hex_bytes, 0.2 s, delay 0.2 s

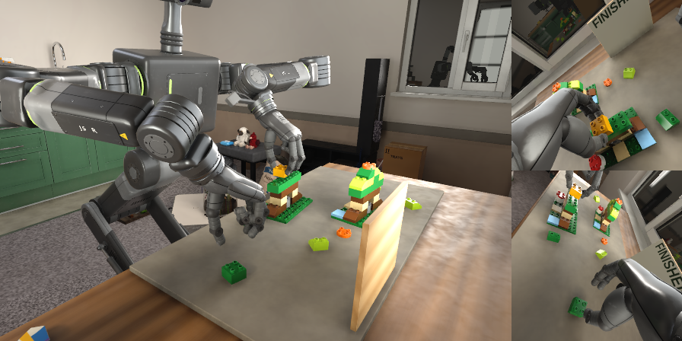R -32 280 511, 0 100 1, 84 0 54, 41, tips 15 19 124, 23 75 126, 7 75 125, -10 40 66, -21 39 60. L 67 249 788, 0 100 0, -85 0 53, 26, tips 15 -27 124, 24 -67 125, 6 -67 125, -10 -42 56, -22 -42 51. Base. Camera 1117, 0 31 95, 100 -1 0

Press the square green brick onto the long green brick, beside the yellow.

7FF7FB84F7F08137D390D800800800800800800800800800800800800800800800800800800800800800E2F800800800800800800800800800800800800800800800800800800
